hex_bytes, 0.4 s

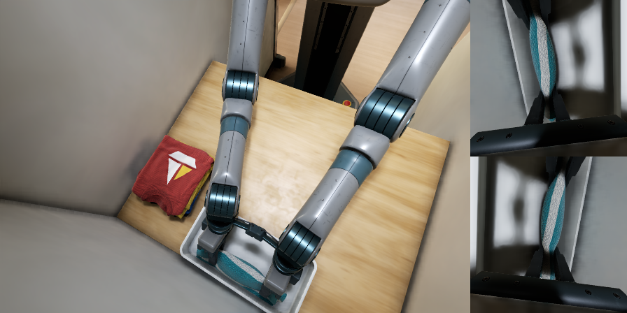R -156 782 -39, -22 84 -50, -42 -54 -73, 23. L -9 782 -122, -29 84 -47, 42 55 72, 19. Camera 812, -12 94 33, 99 12 0

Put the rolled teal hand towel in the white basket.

7FD7F67D980B8047FF81780380F7BF7F88017FD891
